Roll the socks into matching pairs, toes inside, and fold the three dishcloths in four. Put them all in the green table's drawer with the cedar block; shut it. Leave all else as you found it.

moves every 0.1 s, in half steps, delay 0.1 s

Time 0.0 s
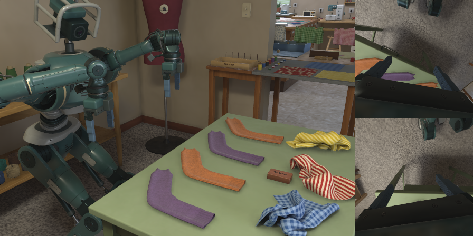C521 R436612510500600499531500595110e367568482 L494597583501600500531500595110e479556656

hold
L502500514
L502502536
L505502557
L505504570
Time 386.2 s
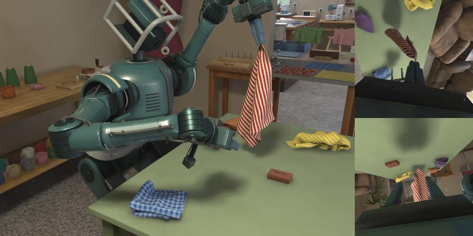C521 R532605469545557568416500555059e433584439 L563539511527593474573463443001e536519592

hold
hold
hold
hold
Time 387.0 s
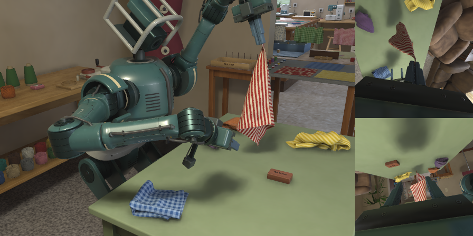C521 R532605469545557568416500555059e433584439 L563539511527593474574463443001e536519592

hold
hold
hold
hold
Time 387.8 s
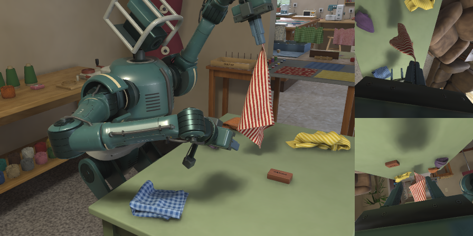C521 R532605469545557568416500555059e433584439 L563539511527593474574463443001e536519592

hold
hold
hold
hold
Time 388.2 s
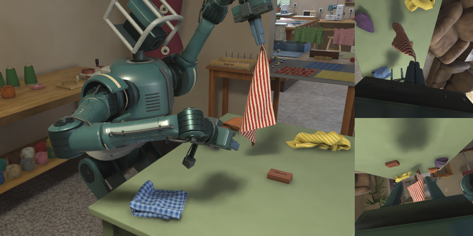C521 R532605469545557568416500555059e433584439 L563539511527593474574463443001e536519592

hold
hold
hold
hold
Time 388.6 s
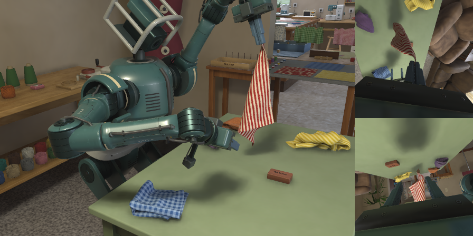C521 R532605469545557568416500555059e433584439 L563539511527593474574463443001e536519592

hold
hold
hold
hold
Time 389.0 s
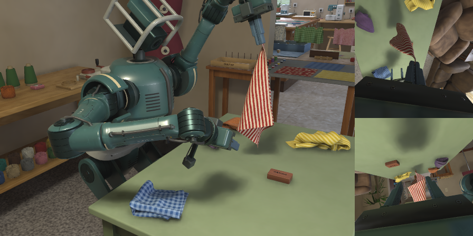C521 R532605469545557568416500555059e433584439 L563539511527593474574463443001e536519592

hold
hold
hold
hold
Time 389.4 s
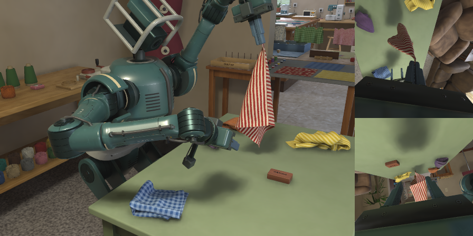C521 R532605469545557568416500555059e433584439 L563539511527593474574463443001e536519592

hold
hold
hold
hold
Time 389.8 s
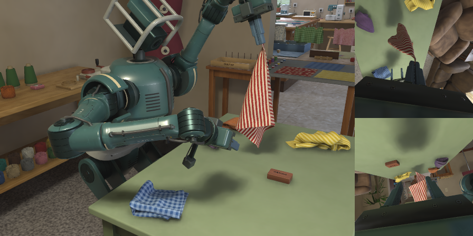C521 R532605469545557568416500555059e433584439 L563539511527593474574463443001e536519592

hold
hold
hold
hold
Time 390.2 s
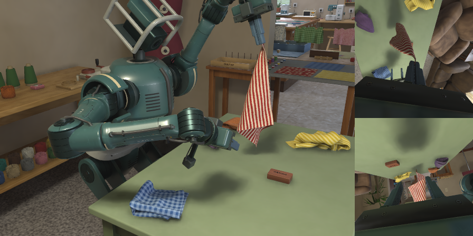C521 R532605469545557568416500555059e433584439 L563539511527593474574463443001e536519592

hold
hold
hold
hold
hold
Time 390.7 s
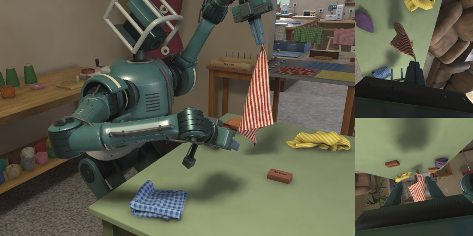C521 R532605469545557568416500555059e433584439 L563539511527593474574463443001e536519592

L499500498500514500500
L499500498500530500500
L500500500500536500500
L498500501500536500500
